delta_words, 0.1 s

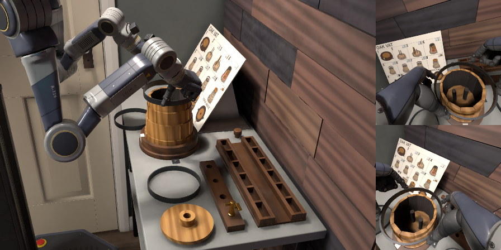R -10 515 1058, -19 92 35, 86 -1 50, 64, tips 12 -7 124, 12 99 125, 6 45 63, -10 43 56, -22 42 51. L -78 515 1174, 20 92 -33, -86 0 -51, 63, tips 12 6 125, 12 -98 125, 6 -45 63, -10 -43 56, -22 -42 51. Base. Camera 703, 1 50 87, 100 -3 0

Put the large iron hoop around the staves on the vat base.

R left 3 down 15 away 3 tipaway 0 close 15t506509502i503491502m500500500r500500500l500500500 L down 14 near 3 tipaway 0 close 15t507493502i502506502m500500500r500500500l501500500 B500500500
